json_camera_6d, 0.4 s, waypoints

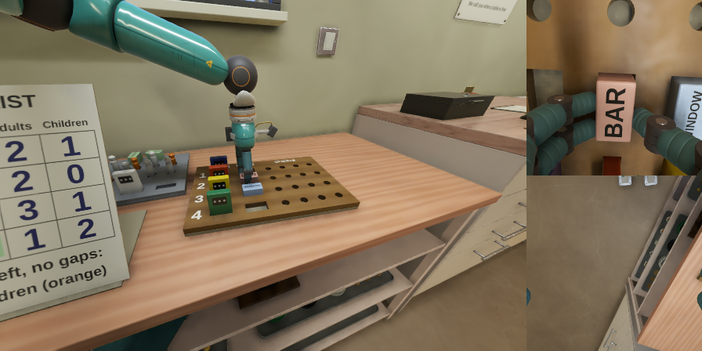R 284 -161 -189, 0 86 51, -70 -36 62, 126, tips 0 -75 146, 12 74 147, -12 74 147. L -46 0 476, 1 86 51, 22 49 -84, 22, tips 0 20 145, 12 -20 146, -12 -20 146. Base. Head 46 30. Camera 1059, 0 -86 -51
{"right": {"position": [0.284, -0.161, -0.189], "rotation": [-0.718, 0.354, -0.599, -0.696, -0.363, 0.619], "gripper": 0.126, "thumb": [0.000, -0.075, 0.146], "index": [0.012, 0.074, 0.147], "middle": [-0.012, 0.074, 0.147]}, "left": {"position": [-0.046, 0.000, 0.476], "rotation": [0.977, -0.115, 0.182, 0.215, 0.492, -0.844], "gripper": 0.022, "thumb": [0.000, 0.020, 0.145], "index": [0.012, -0.020, 0.146], "middle": [-0.012, -0.020, 0.146]}, "base": [0.000, 0.000, 0.000], "head": [0.800, 0.532]}

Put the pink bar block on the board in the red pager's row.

{"right": {"position": [0.284, -0.161, -0.190], "rotation": [-0.718, 0.353, -0.599, -0.696, -0.365, 0.619], "gripper": 0.126, "thumb": [0.000, -0.075, 0.146], "index": [0.012, 0.074, 0.147], "middle": [-0.012, 0.074, 0.147]}, "left": {"position": [-0.046, 0.001, 0.476], "rotation": [0.975, -0.118, 0.190, 0.223, 0.493, -0.841], "gripper": 0.025, "thumb": [0.000, 0.022, 0.145], "index": [0.012, -0.022, 0.146], "middle": [-0.012, -0.022, 0.146]}, "base": [0.000, 0.000, 0.000], "head": [0.800, 0.532]}
